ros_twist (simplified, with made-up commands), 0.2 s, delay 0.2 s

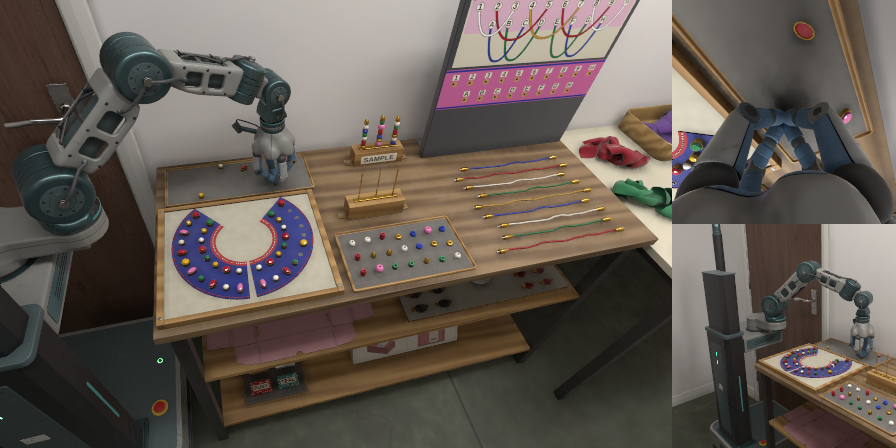R 234 -598 28, 0 -1 -100, 24 -97 1, 3, tips 0 -11 156, 11 0 156, 0 11 156, -12 0 155. Base. Camera -612 -480 787, 63 -23 -74, -26 -96 7

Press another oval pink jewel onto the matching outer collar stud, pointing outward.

twist: {linear: {x: -0.006, y: -0.002, z: 0.006}, angular: {x: 0.00, y: 0.00, z: 0.00}}
gripper: {position: 0.021}
thumb: {thumb_x: 0.000, thumb_y: -0.036, thumb_z: 0.005}
index: {index_x: 0.040, index_y: 0.000, index_z: 0.006}
middle: {middle_x: 0.000, middle_y: 0.040, middle_z: 0.005}
ring: {ring_x: -0.035, ring_y: 0.000, ring_z: 0.005}
cmd_vel: {linear: {x: 0.000, y: 0.000}, angular: {z: 0.00}}
